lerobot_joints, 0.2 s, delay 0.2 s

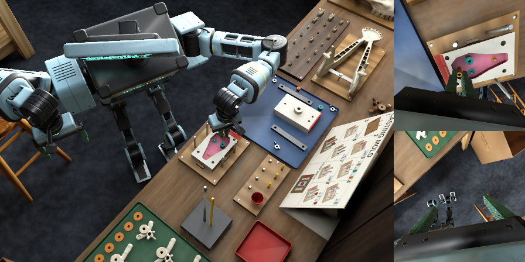R joints 30 131 36 109 138 -98 38, 380 -323 279, 0 0 -100, 0 -100 0, 110. L joints 139 46 -91 115 103 -94 64, 462 193 76, 0 0 -100, -11 -99 0, 11. Torso joints 281. Base. Camera 1021 -187 1201, -47 22 -85, 45 89 -1
{"right_j1.pos": 29.7, "right_j2.pos": 131.0, "right_j3.pos": 35.7, "right_j4.pos": 109.1, "right_j5.pos": 138.0, "right_j6.pos": -97.5, "right_j7.pos": 37.9, "right_grip.pos": 100, "left_j1.pos": 139.0, "left_j2.pos": 46.0, "left_j3.pos": -91.2, "left_j4.pos": 115.4, "left_j5.pos": 102.9, "left_j6.pos": -93.9, "left_j7.pos": 63.5, "left_grip.pos": 10, "t1.pos": 280.8, "forward.pos": 0.0, "left.pos": 0.0, "turn_left.pos": 0.0}

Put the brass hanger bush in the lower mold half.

{"right_j1.pos": 29.7, "right_j2.pos": 131.0, "right_j3.pos": 35.7, "right_j4.pos": 109.1, "right_j5.pos": 138.0, "right_j6.pos": -97.5, "right_j7.pos": 37.9, "right_grip.pos": 100, "left_j1.pos": 137.9, "left_j2.pos": 46.2, "left_j3.pos": -91.6, "left_j4.pos": 115.8, "left_j5.pos": 101.7, "left_j6.pos": -93.2, "left_j7.pos": 63.5, "left_grip.pos": 0, "t1.pos": 280.8, "forward.pos": -0.1, "left.pos": 0.1, "turn_left.pos": 0.0}
